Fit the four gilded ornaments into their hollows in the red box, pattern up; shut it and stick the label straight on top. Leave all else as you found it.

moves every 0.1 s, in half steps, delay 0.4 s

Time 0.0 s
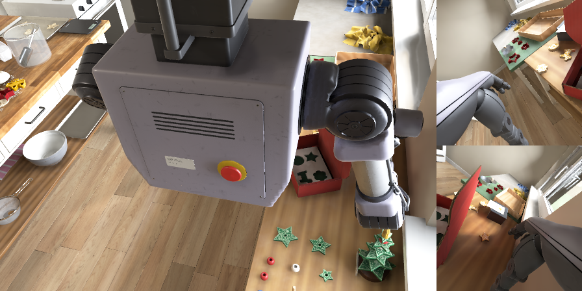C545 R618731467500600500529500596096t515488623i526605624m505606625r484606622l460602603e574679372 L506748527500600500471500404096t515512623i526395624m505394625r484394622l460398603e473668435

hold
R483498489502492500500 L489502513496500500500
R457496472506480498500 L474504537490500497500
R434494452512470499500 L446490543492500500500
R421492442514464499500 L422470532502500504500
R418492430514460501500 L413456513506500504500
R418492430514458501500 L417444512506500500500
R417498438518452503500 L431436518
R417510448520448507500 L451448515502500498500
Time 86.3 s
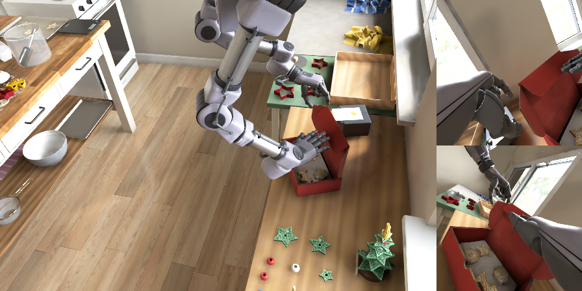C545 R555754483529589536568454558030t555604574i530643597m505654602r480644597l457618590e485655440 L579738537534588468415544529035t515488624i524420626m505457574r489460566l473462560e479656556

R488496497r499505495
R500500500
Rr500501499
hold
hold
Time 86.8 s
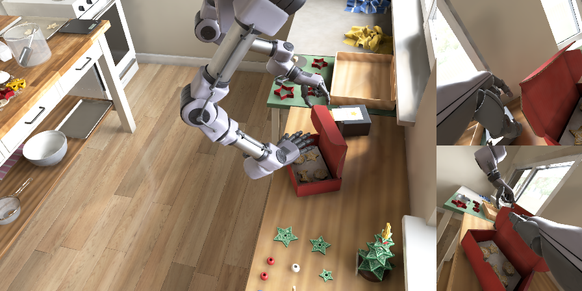C545 R542752481529589535568455558030t555604574i530643597m505654602r480643599l456622585e476649438 L579738537534588468415544529035t515488624i524420626m505457574r489460566l473462560e479656556

L512500505500502508500t500497500i500504499
L522498509497504514500t500496500i500505499
L522496507497502512500t500496500i500505500
Lt500496500i500504500
Lt500497500
Lt500499500i500502500
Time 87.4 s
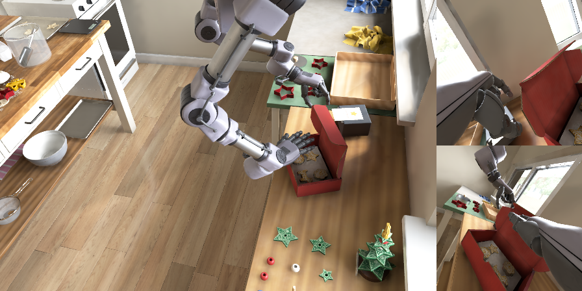C545 R542752481528589535568455558030t555604574i530643597m505654602r480645597l456622586e476649438 L580738538531589467414541530032t515487624i523422625m505457574r489460566l473462560e481657556

Rt501500500m500502497l500502497 Lt500491499i499510498m500500498r500500498l500500498
Rt510493504i499495505m500495505r500498502 Lt501482497i499518496m500500497r500500497l500500497
Rt522468520i498485515m500455524r503475518l501494506 Lt501479495i498519494m500500497r500500497
Rt514438538i497471523m500410509r507430520l509459519 Lt501484496i499512496m500500497r500500497l500500498
Rt481415545i497470520m500405469r508404485l516425501 Li500504499m500500497r500500497l500500498
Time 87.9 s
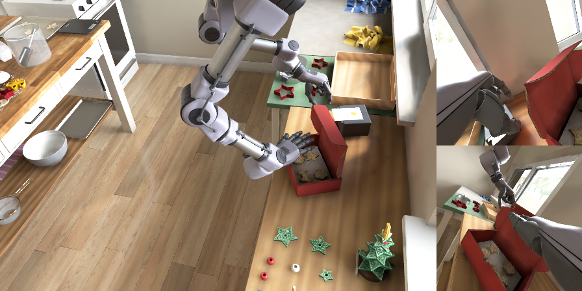C545 R542752481529589535568455558030t555604574i530643597m505654602r480645597l456622586e476649438 L582738539527590466412538530025t515482624i523427625m505457574r489460566l473462560e482658555

Rt446418531i498480511m500441449r506426451l515427466 Lt500497500i500500501m500500497r500500497l500500498
Rt451445512i499488505m500481463r502468452l508460458 Lt500499500m500500497r500500497l500500498
Rt471473500 Lm500500497r500499497l500499498
Rt488487497m500499495r500500493l500499493 Lm500500497r500499497l500499498
Rt491494498l500500495 Lm500500497l500499498
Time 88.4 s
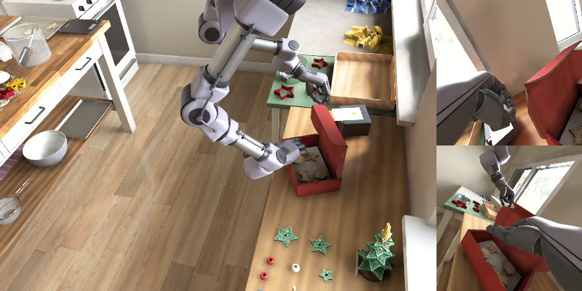C545 R542752481528589535568455558029t572546612i527616620m505563613r487572616l466577605e476649438 L582738539527590466412538530000t516460620i521447620m505456570r489460562l473462556e482658555

Rm500500499 Lt499516505i501486505m500501508r500501508l500501505
Lt499519505i502482505m500501508
Lt499518503i502483503r500500507
Lm500499503l500500503
Lr500500501
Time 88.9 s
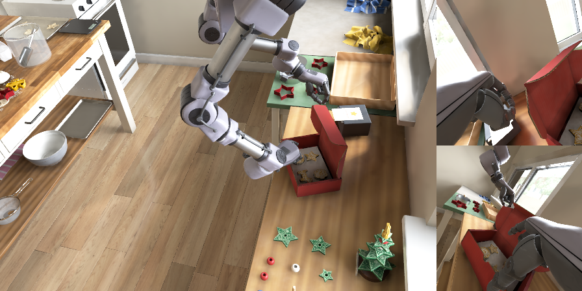C545 R542752481528589535568455558071t519489623i526605624m505544574r489540567l473537562e476649438 L582738539527590466412538530000t516460620i521446621m505456565r488459557l473461553e482658555

Ll500500501
R502498496t500502500i500494501
R515488477500502500500t499505501i499491501
R533476452498504500500t500508501i499489501
R548466430498506502500t500510501i499490500
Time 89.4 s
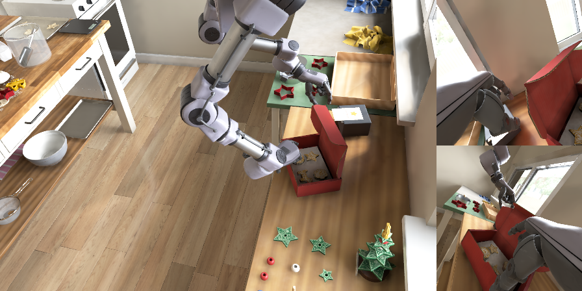C545 R542752481528589535568455558072t515487623i526604625m505544574r489540566l473537559e476649438 L582738539527590466412538530023t515480624i523427626m505457574r489460566l473463560e482658555

R554462423498506502500t500511501i499490500
R560458419498506502500t500510500i499490500
R562456423498508502500t500511500i499489500
R568450429496512502500t500511500i499489500
R571450440494514504500t500511500i500495500
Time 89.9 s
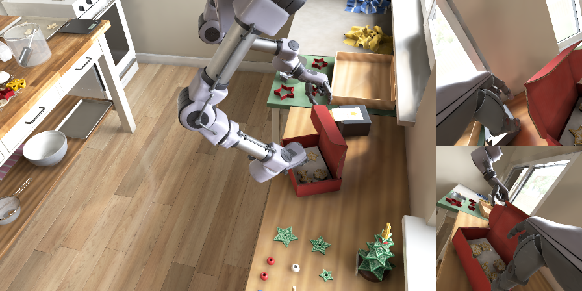C545 R547748472529590534570456557057t515496624i525592626m505544574r489540566l473537559e475648432 L582738539527590466412538530024t515481624i523426625m505457574r489460566l473463560e482658555

R584458458494518506500t500504500i500499500
R595476479494518506500t500506499i499491498m500500499r500500499
R600502505496516504500t500497500i500498500m500499500r500500499
R599520521496512502500t499500500r500499500
R581528528496510502500t499500500i500502501r500500501
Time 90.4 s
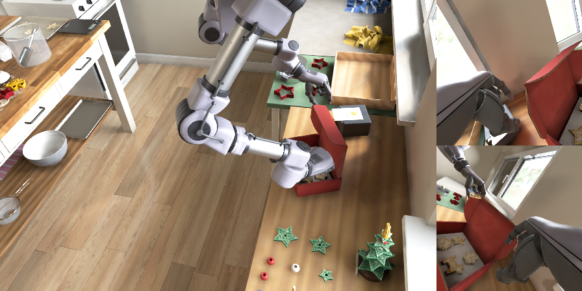C545 R564736453528591529575460552032t515513625i523576626m505544574r489540566l473537559e476646419 L582738538527590466412538530024t515481624i523426625m505457574r489460566l473463560e482658555

R559522523496506502500t501514498i499488497m500500498r500500499l500501499 L500500502
R531512514498504502500t500502500i500501500m500501500r500501500l500501500
Rt500502500i500501500
Rt500496501i501507501r500500501l500500501
hold
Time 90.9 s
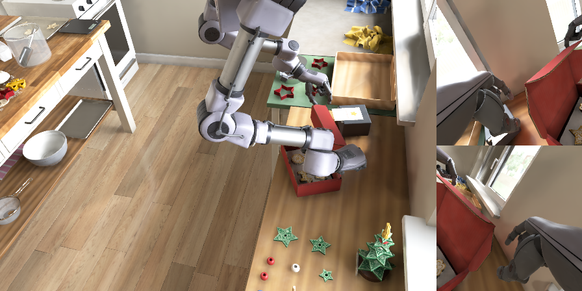C545 R589737454528593522583464543028t515516624i523573626m505543574r489540566l473537559e490657433 L582738539527590466412538530024t515481624i523426625m505457574r489460566l473463560e482658555

R500500502t500499500 L500500498
R495500510500500496500 L499500490502500496500
R489500517500500492500 L495500480502500492500
R485500523 L491500474
R485500525 L491500472
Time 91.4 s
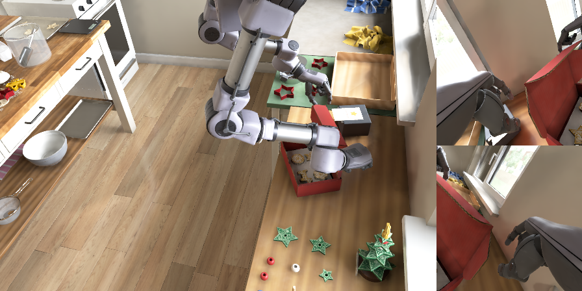C545 R592738455528594522584465542025t515519624i523574625m505544574r489540566l473538560e491658434 L582738539527590466412538530024t515481624i523426625m505457574r489460566l473463560e482658555

R487500527502498500500 L496500470498502500500
R489500527504496500500 L498500470494502502500
R491498528510494501500 L499500474488504505500
R492498530516492503500 L501500478483508509500
R493500528520488503500 L501502480477510511500
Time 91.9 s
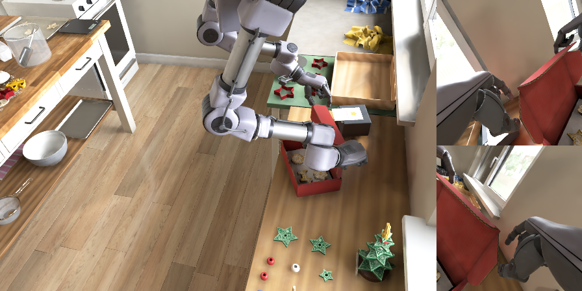C545 R590738460531592522582462542026t515518624i523574625m505544574r489540566l473538560e489657438 L580738534530589467414541530024t515481624i523426625m505457574r489460566l473463560e481657551

R493502524522486503500 L501504480475510513500
R485504515518490501500 L493504484482508507500
R480506509 L485506485490504501500t502499500
R474510505504498500500t502502500 L476510491496502498500
R474512503502500500500t503502501 L474512495498500496500t502498500
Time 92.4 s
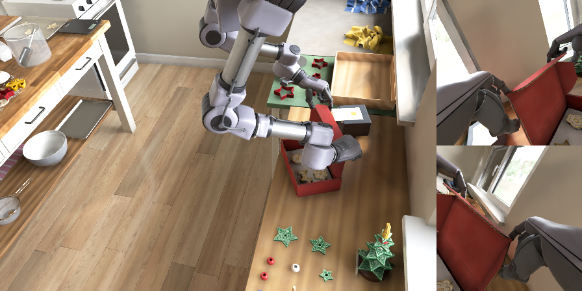C545 R587737468528590535580458544027t514517624i523574625m505544574r489540566l473538560e490657436 L580738526523586453413539530025t514482624i523426625m505457574r489460566l473463560e485659551

R474514499 L474512497500500494500t502498501
R472516499 L472514497500498494500t502498501
R472520499500500502500 L470518494500500494500
R470528498500500504500t503500500 L468524494t502499500
R468530498500500506500 L466528494500500496500
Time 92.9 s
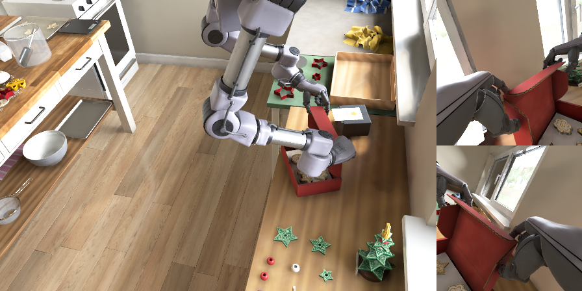C545 R581739470526587541578456544026t514519624i523574625m505544574r489540566l473538560e488656433 L575739524521582447414541530024t514481624i523426625m505457574r489460566l473463560e484658553

R468532496500500508500 L466528494500500494500
R468534496500500508500t502499500 L462532494500500494500t502501500
R468536496499500510500 L462534494500500494500
R470536496499500510500 L464536494500500494500
R474538499499500510500 L466540496500500494500t502501500
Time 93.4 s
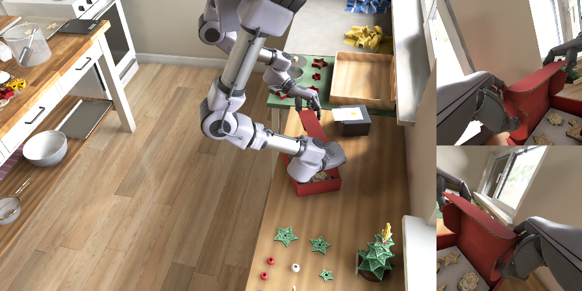C545 R574745469524588541579458544025t515520625i523575625m505544574r489540566l473538560e488656432 L568745522525582448416545530023t515479625i523426626m505457574r489460566l473463560e482658555

R480538497498500508500i500499501 L470540496500500494500i500501500
R484536499498500508500 L474538497500500494500
R488522499500500506500 L484526497i500503500
R494510500i500497500
Rt502502499 Lt501496499i500504499
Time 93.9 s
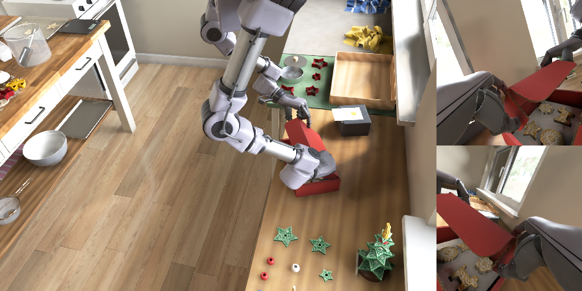C545 R566755468517590540582465544027t515517625i523576625m505544574r489540566l473538560e490657432 L559754521529580448419549531025t515481625i523425626m505457574r489460566l473463560e486659557

Ri500497499 Lt500491499i499507499m500500497r500500498l500500498
Ri500496499 Lr500500497
Rt501503499 Lm500500497r500500497l500500497
Rt501502500i500497500 Lm500500497r500500497
Rt500506500i499494499m500500499r500500499l500500499 Lm500500497r500500497l500500498
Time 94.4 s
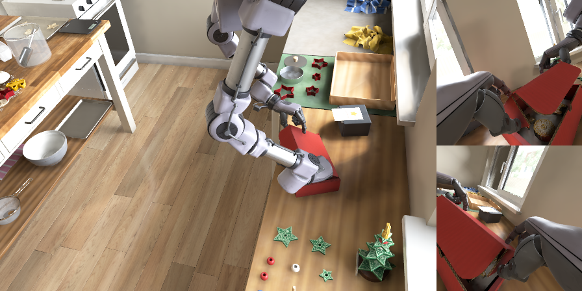C545 R564758468514591540583467545028t515517624i523576626m505544574r489540566l473538560e492658431 L556758521531580448420551531025t515481624i523425625m505457574r489460566l473463560e489660557

Rt500508500i499492499m500500497r500500497l500500498 Lt501497499i499505499l500500498
R502484496l500500497 L496504500t501499500i500502500m500501500r500499500l500500499
R507460490i499492499m500500497r500500497 L494506500t500501500i500499500m500500502r500500502l500500501
R491446485500492492500t502503500i500498500m500500499r500500499l500500499 L494506500
R469444484501480480500t502495500i501508501m500500501r500500501l500500501
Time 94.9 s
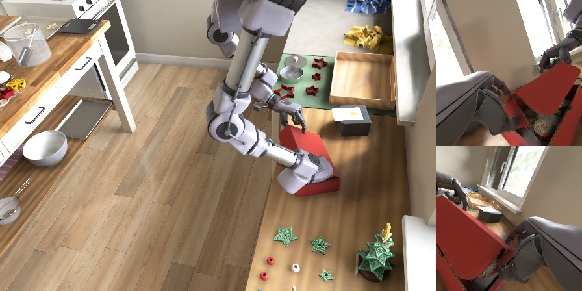C545 R564759468514591540583467545028t515517624i523575626m505544574r489540566l473538560e492658432 L556758521531580448420551531022t514478624i523426625m505457569r489460562l473463556e489660557

R442444489502468470500t501487500i501515501m500500503r500500503l500500503 Lt501502500i500501500
R430442502502460460500t500487500i501514500m500500503r500500503 Lt501503500i500500499
R428448534504456456500 Li500500499
R437462565504458458500 L498502498t502503500i500501500
R449476589504460462500 L500502500i500501501
